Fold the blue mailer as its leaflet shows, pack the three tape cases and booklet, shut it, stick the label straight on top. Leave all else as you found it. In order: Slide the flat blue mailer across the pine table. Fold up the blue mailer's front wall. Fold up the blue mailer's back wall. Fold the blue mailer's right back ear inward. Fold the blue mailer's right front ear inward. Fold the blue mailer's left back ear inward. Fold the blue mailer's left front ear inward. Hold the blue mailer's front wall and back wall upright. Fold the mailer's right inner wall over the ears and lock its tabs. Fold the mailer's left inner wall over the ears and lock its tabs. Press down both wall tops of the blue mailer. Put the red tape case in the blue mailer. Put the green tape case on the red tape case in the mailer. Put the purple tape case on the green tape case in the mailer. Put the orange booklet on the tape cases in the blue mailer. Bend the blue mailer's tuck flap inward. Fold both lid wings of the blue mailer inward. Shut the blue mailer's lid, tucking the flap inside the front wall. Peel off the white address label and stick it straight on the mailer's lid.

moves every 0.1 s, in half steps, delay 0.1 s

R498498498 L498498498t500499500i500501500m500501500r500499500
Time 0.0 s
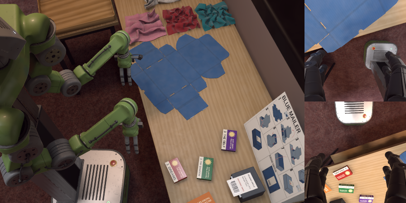C560 R449860412500600500507500600126t518426647i518574647m482574647r482426647e384814375 L438871509500600500493500400127t518574647i518426647m482426647r482574647e376825466

R526492478493492487500t500506500i500494500m500494500r500506500 L514488495502518496500t500494500i500506500m500506500r500494500
R571482443481480468500t500512500i500489500m500489500r500511500 L541472486505546490500t500488500i500512500m500512500r500488500
R599470423474474456500t500511500i500489500m500489500r500511500 L558462479507564487500t500489500i500512500m500512500r500488500
R605458416468472455500t500509499i500489499m500489499r500510499 L564460476507568485500t500491500i500511500m500511500r500489500
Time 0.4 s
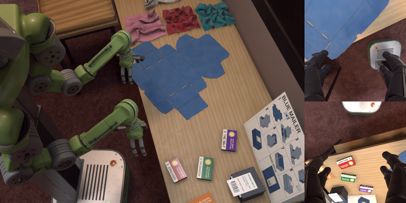C560 R463856401520598490496511599111t518437647i518564647m482564647r482437647e384815374 L446866506506600502465504407110t518563647i518437647m482437647r482563647e379826467

R601446417464474455500t500506500i500489500m500489500r500511500 L564458472509568485500t500494500i500511500m500511500r500489500
R595436417460474455500t500505500i500489500m500489500r500511500 L561458468509568485500t500495500i500511500m500511500r500489500
R589424418456474458500t500505500i500489500m500489500r500512500e498506496 L557456465511566485500t500495500i500511500m500511500r500489500e527508508
R581414418452476460500t500507500i500496500m500496500r500504500 L555454463511566485500t500493500i500504500m500504500r500496500
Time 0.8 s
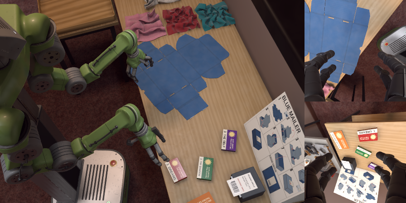C560 R483845385548584473485538591093t518443647i518552647m482552647r482448647e385816373 L458859501516599503428514432093t518556647i518448647m482448647r482552647e383826468

R573406423450478462500t500508500i500496500m500496500r500504500 L555454459513568485500t500492500i500504500m500504500r500496500
R566396428446478463500t500504500i500499500m500499500r500501500 L552454455513568485500t500497500i500501500m500501500r500499500
R556388431443480465500t500504500i500486499m500486499r500515499e495502492 L550454451515566485500t500496500i500514499m500514499r500486499e514498501
R546382436439482467500t500499500i500498500m500498500r500502500e495500492 L548450450515566485500t500501500i500501500m500501500r500499500
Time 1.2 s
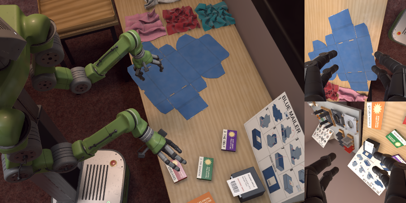C560 R499823369572554457486572568081t518451647i518547647m482547647r482453647e386817372 L471849492528596501407528477081t518550647i518453647m482453647r482547647e389827470

R537376442437484468500t500502500i500497500m500497500r500503500 L545448448517566484500t500498500i500502500m500502500r500498500
R528374451435486470500t500502500i500505500m500505500r500494500 L541450444516564482500t500497500i500495500m500495500r500505500
R518372458431490472500t500503500 L535456447519564484500
R507376467429492474500r500497500 L526466455519566486500
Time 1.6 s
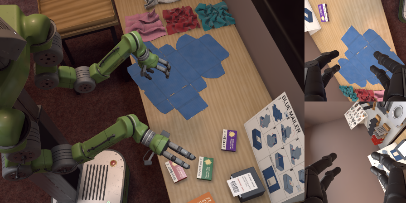C560 R507796357585515450498597526075t518453647i518544647m482544647r482456647e385817371 L481838480539592497412539528076t518547647i518456647m482456647r482544647e394825469

R500378480430494478500 L515476469521566488500
R493384489430498480500 L506488481523564490500
R486390497428500480500 L501494488523564492500
R480398506428502482500 L501496490525564492500
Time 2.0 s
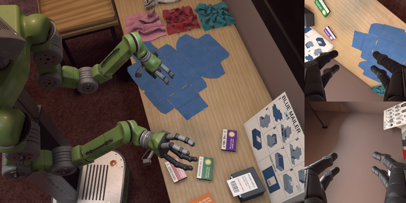C560 R507766353586473456513594468076t518454647i518546646m482546646r482454647e385818369 L485834473544589491445535576076t518546647i518455647m482455647r482545647e398826469

R477406514428504484500 L501496488525564490500
R476416522428504486500 L501496486525564490500
R474426526428506486500 L501496488525564490500
R475436532429510488500 L501496488525564490500
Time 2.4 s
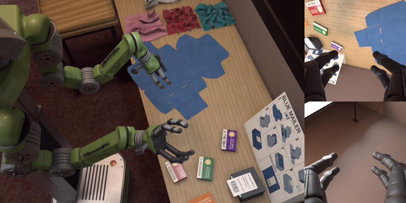C560 R503747358581446475519563425076t518454647i518546646m482546646r482454647e385819368 L485833470545588486491520598076t518546647i518455647m482455647r482545647e400828469

R473448537429512488500 L501496492519548492500
R473458539429512490500 L498498496510520495500
R476470542429512492500 L498498498502504498500
R478478542429514492500
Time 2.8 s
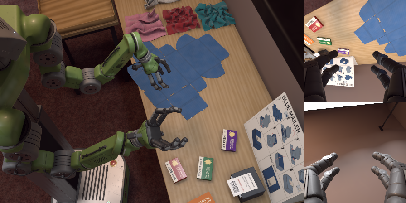C560 R498739366576435497513521403076t518454647i518546646m482546646r482454647e385821367 L486833469546588484513511599076t518546647i518455647m482455647r482545647e400829469

R485496552429512494500
R494514567430508498500 L498498500
R501532576428504500500
R501544578428504500500
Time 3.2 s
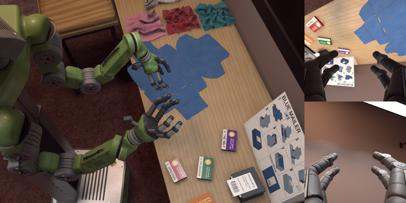C560 R497741382576441528505462407076t518454647i518546646m482546646r482454647e389826366 L486833469545588484513511599076t518546647i518455647m482455647r482545647e400829469

R500554572428502500500
R500562566428502500500
R499572556426500501500
R498580548426500503500
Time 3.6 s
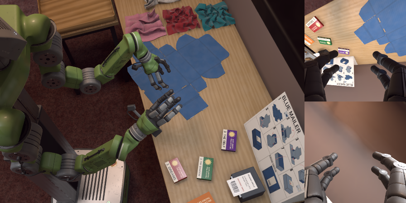C560 R497753395577460550503424435076t518454647i518546646m482546646r482454647e389827366 L486833469545588484513511599076t518546647i518455647m482455647r482545647e400829469

R497586538428498502500
R497590528428496502500
R496596518428496502500
R493598509428494504500
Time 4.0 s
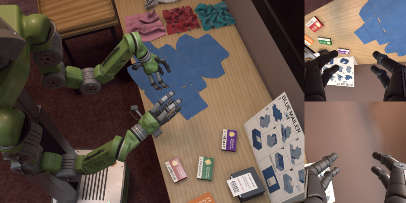C560 R497776404577497564504401490076t518454647i518546646m482546646r482454647e390828366 L486833469545588484513511599076t518546647i518455647m482455647r482545647e400829469

R488600497428492506500
R485600485428492506500
R482598474428490508500
R479594464431490510500
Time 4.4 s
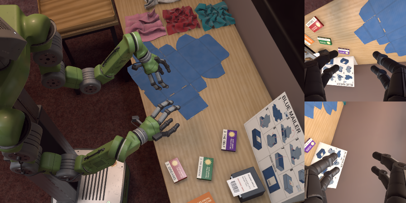C560 R495797402573530561507407537076t518454647i518546646m482546646r482454647e389827366 L486833469545588484513511599076t518546647i518455647m482455647r482545647e400829469

R476592452431488510500
R471586442431486512500
R466580433429486516500
R461574425431484518500
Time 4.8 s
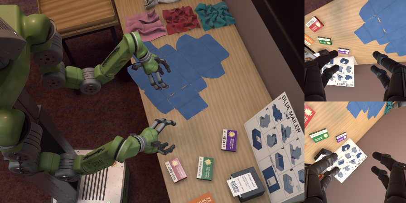C560 R489818390564563543507439579076t518454647i518546646m482546646r482454647e389826366 L486833469545588484513511599076t518546647i518455647m482455647r482545647e400829469

R458564417434484520500
R454554412434484524500
R464534433451488518500
R483514469477494510500
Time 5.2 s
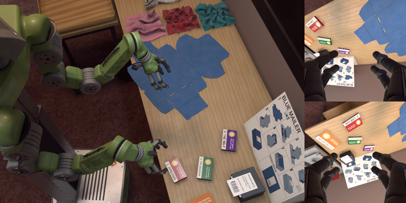C560 R480832371549586513502483599076t518454647i518546646m482546646r482454647e388825366 L486833469545588484513511599076t518546647i518455647m482455647r482545647e400829469

R495502494
hold
hold
hold
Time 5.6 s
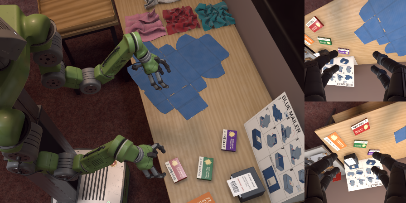C560 R479833369547588509501489599076t518454647i518546646m482546646r482454647e388824366 L486833469545588484513511599076t518546647i518455647m482455647r482545647e400829469

hold
R496498500 L496498498
hold
L496496500
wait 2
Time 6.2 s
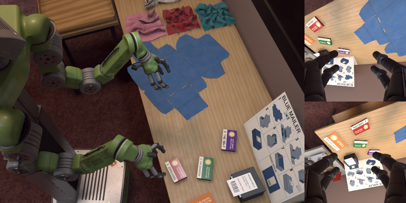C560 R479833370547588509501489599076t518454647i518546646m482546646r482454647e388824366 L485832469546588484513511599076t518546647i518455647m482455647r482545647e400829469

B500501501
B498507506
L498500500 B496518515
B493530525
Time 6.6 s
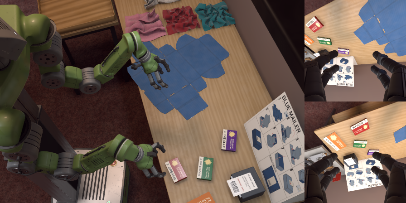C560 R479833372547588510500488599076t518454647i518546646m482546646r482454647e388824370 L484832472546588485511511599076t518546647i518455647m482455647r482545647e398829474

B491540533
B488549540
B487554544
B486556546
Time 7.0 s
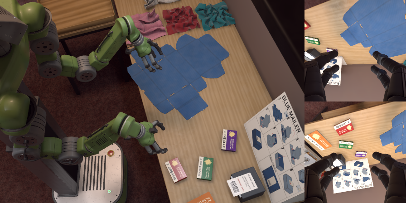C560 R480833400546588514491489599076t518454647i518546646m482546646r482454647e389824388 L476833500547588489502511599076t518546647i518455647m482455647r482545647e391829492

B486556547
B486553545
B488547540
B490540533
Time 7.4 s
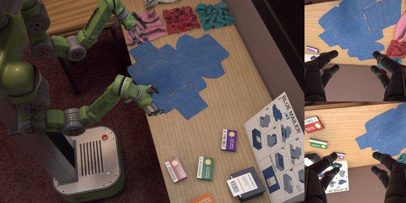C560 R475833443543588520477489597076t518454647i518546646m482546646r482454647e388824417 L458833542548588495489511599076t518546647i518455647m482455647r482545647e375829521

B493531525
B496519516
hold
hold
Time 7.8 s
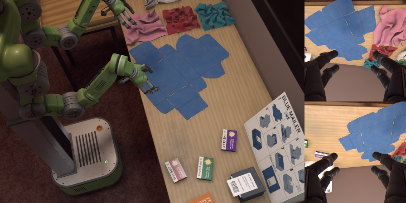C560 R470832468542588523469490595076t518454647i518546646m482546646r482454647e386824434 L445833564548588499481512597076t518546647i518455647m482455647r482545647e365829536

hold
hold
hold
hold
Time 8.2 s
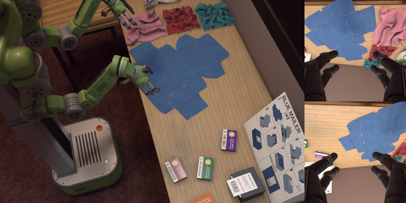C560 R471833466541588524469488595076t518454647i518546646m482546646r482454647e386824434 L446832562548588500481511598076t518546647i518455647m482455647r482545647e364829536

hold
hold
hold
hold
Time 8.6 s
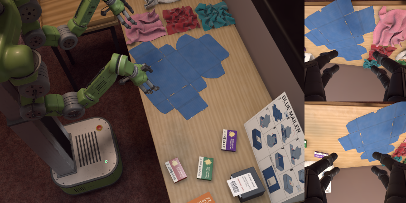C560 R470833467542588524469489595076t518454647i518546646m482546646r482454647e386824434 L445833564548588499481511597076t518546647i518455647m482455647r482545647e364829536

R498502496 L498502496
R498512500e500512500 L498512500e500512500
R498524500e502526500 L496524500e502526502
R498536500e502538500 L498536500e502538502
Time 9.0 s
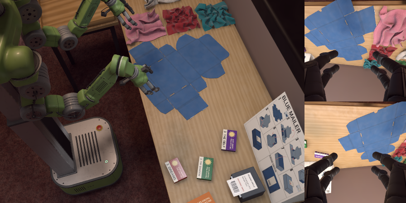C560 R471834466541588524469489595076t518454647i518546646m482546646r482454647e385825434 L445834563548588500481511597076t518546647i518455647m482455647r482545647e364830536

R498544500e500544500 L500546500e500544500
R498550498e498548500 L500552498e498548498
R498550498e498548500 L498548498e498548498
R498546498e500546500 L496544498e500546500
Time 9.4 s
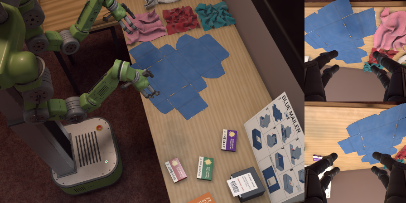C560 R470844467541588524469489595076t518454647i518546646m482546646r482454647e385835434 L445844563548588499481511597076t518546647i518455647m482455647r482545647e364839536

R498542500e502544500 L496542500e500544500
R498540500e502542500 L498540500e502542502
R498540500e502542500 L500540500e502542502
R498542498e500544500 L500542498e500544500
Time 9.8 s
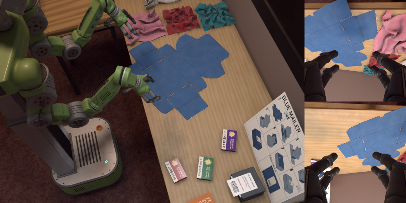C560 R470854467542588524469489595076t518454647i518546646m482546646r482454647e385844434 L445854563548588499481511597076t518546647i518455647m482455647r482545647e364849536

R498542498e500544500 L498542498e500544500
R498542498e500542500 L498540498e500544500
R498538500e502542500 L498538500e502542502
R498540500e502542500 L498540500e502542500
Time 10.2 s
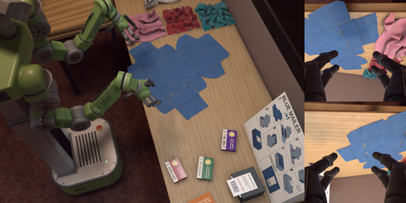C560 R470863467541588524469489595076t518454647i518546646m482546646r482454647e385854434 L445863563548588499481511597076t518546647i518455647m482455647r482545647e364859536

R498538500e502540500 L498538500e502540500
R498530498e504536502 L498530498e504534502
R498516498e506524501 L498516498e504522502
hold
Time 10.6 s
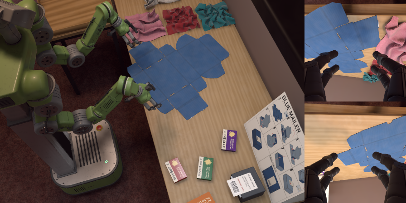C560 R470872467541588524469489595076t518454647i518546646m482546646r482454647e386864434 L445872563548588500481511597076t518546647i518455647m482455647r482545647e364868536

hold
hold
hold
R538516521504494496500 L537524509498492500500
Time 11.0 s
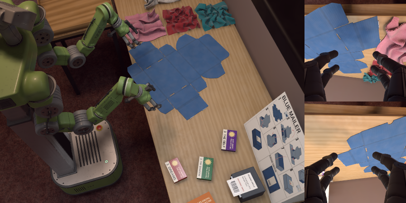C560 R470872467541588524469489595076t518454647i518546646m482546646r482454647e386864434 L445872563548588500481511597076t518546647i518455647m482455647r482545647e364868536

R574532544505486491500 L576548517496482500500
R591540552505484490500 L592558522498478502500
R591540552507484489500 L591558524498478500500
R587536550507486487500 L588556522498480498500
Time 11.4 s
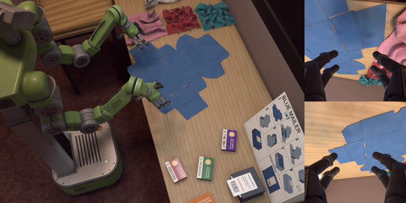C560 R486879476543585531460488591076t518454647i518546646m482546646r482454647e397865438 L461882567546589503469513594076t518546647i518455647m482455647r482545647e375869539

R585532551507486485500 L584552521498480498500
R585534551507484485500 L578550517498478498500
R587536550507486485500 L570550514500478498500
R589538550507486485500 L549546508
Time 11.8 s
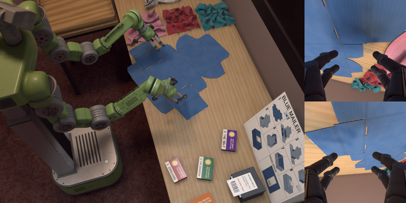C560 R503886486545580538450487586076t518454647i518546646m482546646r482454647e406864441 L477893571545589507456515589076t518546647i518455647m482455647r482545647e383867541

R587536550507486485500 L524540502
R580534545507486485500 L506534497
R570534540507488485500 L495530492
R547534526505494490500 L494516480
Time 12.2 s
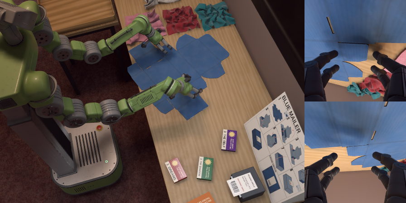C560 R524895498548574548439489578076t518454647i518546646m482546646r482454647e422857446 L484903572545589510452515586076t518546647i518455647m482455647r482545647e386867540

R523534512501498494500 L495510468500502500500
R506534501 L504510455498512500500t501499500
R496530496 L515508446496524500500
R485520485500502500500 L521508444496530500500t501496500
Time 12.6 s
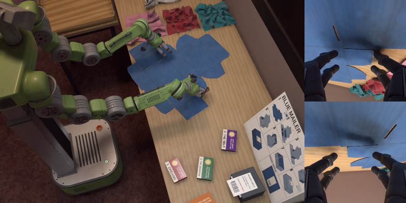C560 R529902501549571550436490577076t518454647i518546646m482546646r482454647e424857446 L485903565546589508457514589080t518550646i518455647m482455647r482545647e386868538

R476510476498504504500 L523508442496530500500t501495500
R471508462497510510500 L523508440496530498500t501494500
R470508453497514516500 L523508444496530498500t501493500
R467508451498516518500 L515508463496520498500
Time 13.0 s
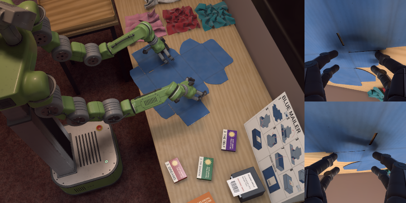C560 R525903496549573547440490579077t518453647i518546646m482546646r482454647e420860445 L489903555546589499475514596081t518551646i518455647m482455647r482545647e388866536

R468508453496516520500t502504500 Lt501489501
R467510451496516520500t502505500 Lt501488501
R467510449496516518500t502504500 Lt501489501
R465510449496518518500
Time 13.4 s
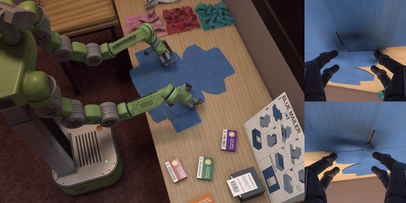C560 R519903486546580539451486586075t518455646i518546646m482546646r482454647e416862442 L491903551546589495484514598077t519547646i518455647m482455647r482545647e390866536

R467510447494518519500
R469510447494518519500t502496501
R469510449495518516500 Lt500499500
R479508468497512510500t501493501
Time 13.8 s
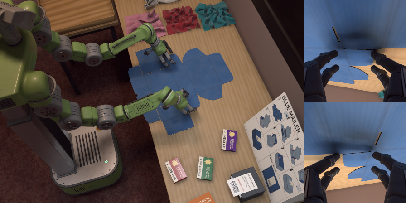C560 R512903475541586530464485592070t519459646i518546646m482546646r482454647e413863439 L491903551546589495484514598070t519540647i518455647m482455647r482545647e390866536

R491510485499504506500t501491500 Lt500503501
Rt501491500 Lt500504501
Rt501491500 Lt500506501
Rt501490500 Lt500507500
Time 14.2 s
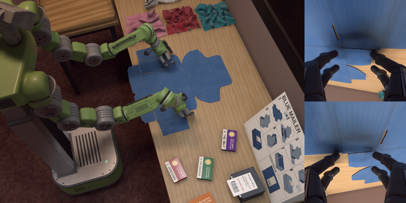C560 R510903471539588527469485594072t519458646i518546646m482546646r482454647e412863438 L491903550546589494484515598069t518540647i518455647m482455647r482545647e390866536

Rt500490500 Lt501508500
Rt500490500 Lt501509500 B496498500
Rt500490500 Lt501509500 B486493499
Rt501490500 Lt501510500 B472486498
Rt501491500 Lt501508501 B460480498
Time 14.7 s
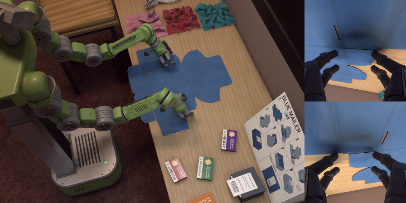C560 R509903469538588526469486594075t518455646i518546646m482546646r482454647e410863436 L491903549546588494484515598074t518544646i518455647m482455647r482545647e388865534

B455477497
Lt502500501 B457478497
Rt502496501 Lt502498500 B466483498
Rt502498501 Lt501497500 B480490499
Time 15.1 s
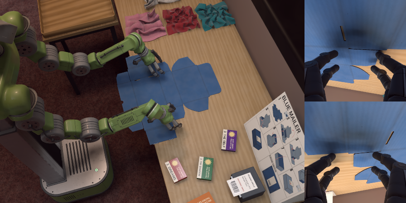C560 R490903451539588527469485594080t518449646i518546646m482546646r482454647e391863420 L472903531546588494485514598082t519552647i518455647m482455647r482545647e370866518

Rt501499501 Lt501496500
Rt501501500 Lt500496500
Rt500502500 Lt500496500
Rt500504500
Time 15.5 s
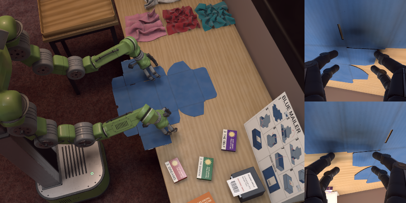C560 R488903449539588526470486594082t519447647i518546646m482546646r482454647e390863419 L470903530546589494485515598077t519547646i518455647m482455647r482545647e369866517

Rt500506500
Rt500507500
Rt500507501
Rt500508501 Lt500499501
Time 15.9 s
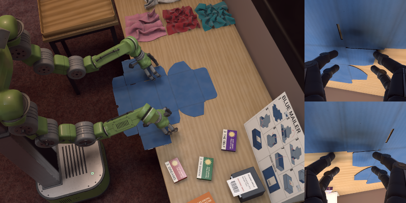C560 R489903449539589525470486594080t519449646i518546646m482546646r482454647e390863419 L470903530546589495484514598077t519547646i518455647m482455647r482545647e369866517

Rt500508501
Rt500508500
R498482498500500500500i500495500m500495500r500505500 L498484502502504502500t499504501i500495500m500495500r500505500
R493446495t500511500i500489500m500489500r500511500 L493452509504510504500t499512501i500489500m500489500r500511500
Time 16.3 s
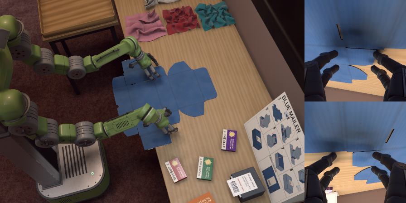C560 R488903449539589525470486594075t518454647i518546646m482546646r482454647e390863419 L470903530545589495485514598076t519546647i518454647m482454647r482546647e369865517

R477428486516502501500t500512500i500488500m500488500r500512500 L478438520511526509500t500513500i500488500m500488500r500512500
R447452471547508506500t500512500i500488500m500488500r500512500 L451462531522550518500t500508499
R424480457567510510500t500512500i500488500m500488500r500512500 L433488538528568526500t500502499
R413498448574508513500t500512500i500488500m500488500r500512500 L427502541529576530500
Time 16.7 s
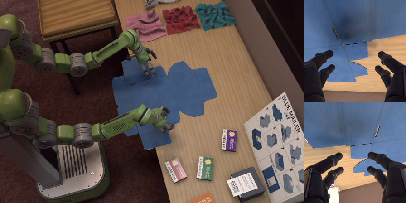C560 R483893447538585537473472592051t518467647i518534646m482534646r482466647e386863415 L465895534537593495504504600100t518558647i518443647m482443647r482557647e371862519

R411508446574506517500t500503499i500496499m500496499r500504499 L426508545525580532500
R411510450572504520500t500512496i500484495m500484495r500517495 L428510545519580532500
R409510452572500524500t500503500i500497500m500497500r500504500 L432512542513574531500
R407512450573494528500t500507499i500491498m500491498r500509498 L443516535508564527500
